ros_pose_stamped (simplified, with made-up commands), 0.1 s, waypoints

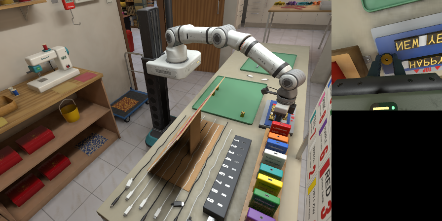R 754 -298 39, 0 -1 -100, 11 99 -1, 25. Base. Camera 706 -1102 642, -47 65 -59, 84 53 -9
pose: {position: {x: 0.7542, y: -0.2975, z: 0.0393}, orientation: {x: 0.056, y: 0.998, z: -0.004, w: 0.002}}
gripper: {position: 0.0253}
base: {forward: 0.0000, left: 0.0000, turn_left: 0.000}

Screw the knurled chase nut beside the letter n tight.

pose: {position: {x: 0.7537, y: -0.2973, z: 0.0391}, orientation: {x: 0.054, y: 0.999, z: -0.004, w: 0.001}}
gripper: {position: 0.0313}
base: {forward: 0.0001, left: 0.0000, turn_left: 0.000}
